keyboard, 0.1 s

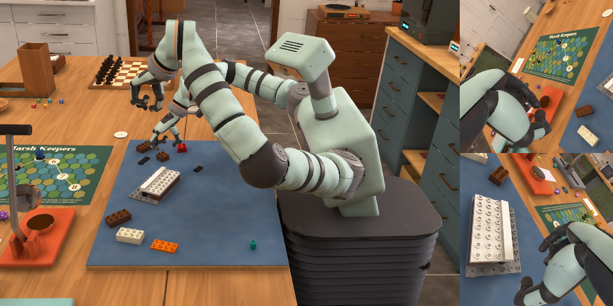R -178 666 1182, 5 100 -4, -89 3 -45, 27, tips 13 12 91, 13 67 92, 6 37 63. L -171 407 889, 0 100 0, 91 0 -41, 0, tips 15 -30 90, 15 -48 92, 5 -37 62. Base. Camera 775, 2 50 87, 100 -3 0

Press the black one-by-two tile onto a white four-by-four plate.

R> d13 f2 w4 k1 q4
